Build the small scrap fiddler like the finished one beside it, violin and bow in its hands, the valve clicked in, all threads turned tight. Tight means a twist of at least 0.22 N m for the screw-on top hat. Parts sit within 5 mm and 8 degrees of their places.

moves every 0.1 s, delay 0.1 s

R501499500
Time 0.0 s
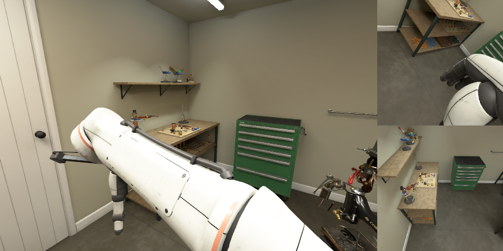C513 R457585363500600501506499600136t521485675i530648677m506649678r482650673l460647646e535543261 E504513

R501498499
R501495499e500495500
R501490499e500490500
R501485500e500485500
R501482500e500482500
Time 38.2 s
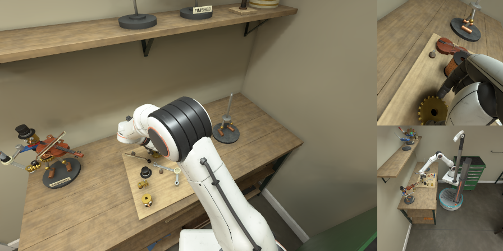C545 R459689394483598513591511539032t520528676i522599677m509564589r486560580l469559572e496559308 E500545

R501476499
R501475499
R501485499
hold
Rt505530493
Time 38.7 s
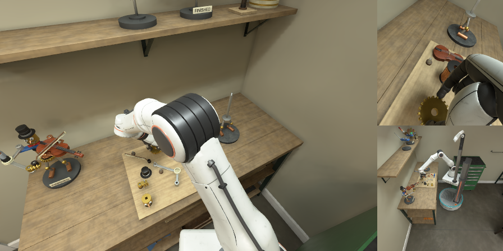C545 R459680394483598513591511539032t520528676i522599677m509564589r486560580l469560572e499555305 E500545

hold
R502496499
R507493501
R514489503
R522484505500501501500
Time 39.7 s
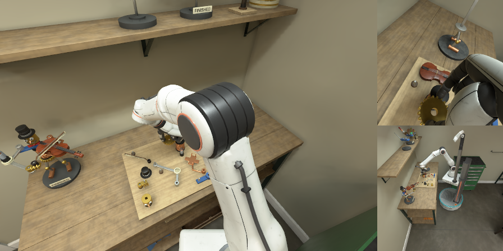C545 R479667400481597513592513538032t521528677i522599677m509564589r486560580l469560572e511547302 E500545

R544472515i502475494
R544472515500502500500
R545471515500502501500
R544471515501502501500
R544470515
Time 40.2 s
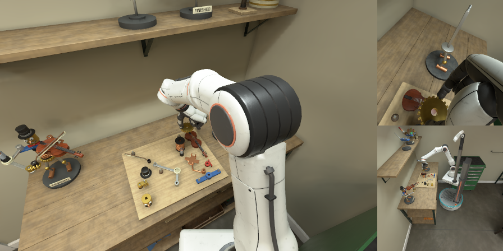C545 R503652409479597514592515536032t521529677i521599678m509564589r486560580l469560572e523541298 E500545

R543469515501501500500
R542469515
R541468514501502500500
R541467514
R541467515500501500500
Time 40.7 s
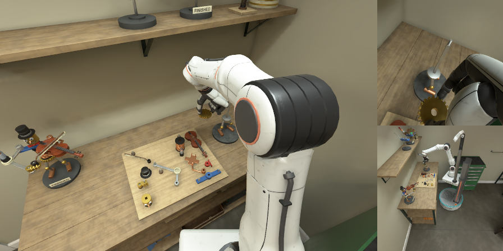C545 R526636418478596516593515534032t521529677i521599678m509564589r486560580l469560572e531539295 E500545

R540467515500501501500
R540467515
R540467515501501500500
R541470518
R539478524501501500500
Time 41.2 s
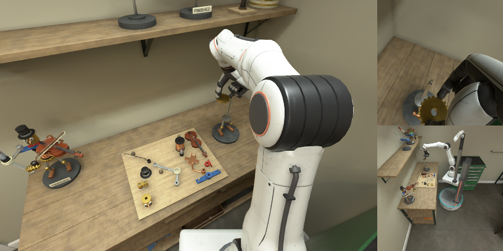C545 R548619427477596516593517532032t521529677i521599678m509564589r486560580l469560572e537540298 E500545

R533489527
R519502523
R508508517
R501506508
hold
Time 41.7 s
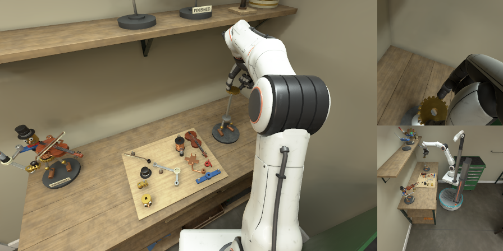C545 R560617438477596515593517532032t522529677i521599678m509564589r486560580l469560572e541546309 E500545

hold
hold
hold
hold
R499498498
hold
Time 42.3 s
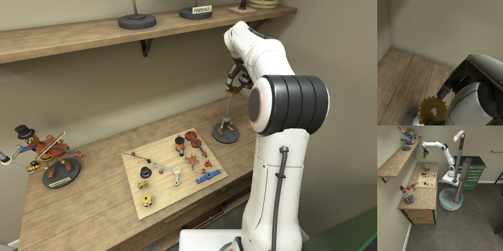C545 R560618439478596516593516532032t522529677i521599678m509564589r486560580l469560572e541546309 E500545

R499499498
R500499499
hold
hold
R500500499500499501500t502530492
